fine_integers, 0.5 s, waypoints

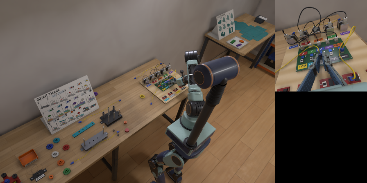R 499 -351 54, 72 3 -69, 4 -100 0, 11. Base. Camera -339 941 1384, 49 -51 -71, -65 -76 9
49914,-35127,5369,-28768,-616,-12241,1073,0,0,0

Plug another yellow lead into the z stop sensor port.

49914,-35127,4069,-28858,-577,-12009,0,5,1,0
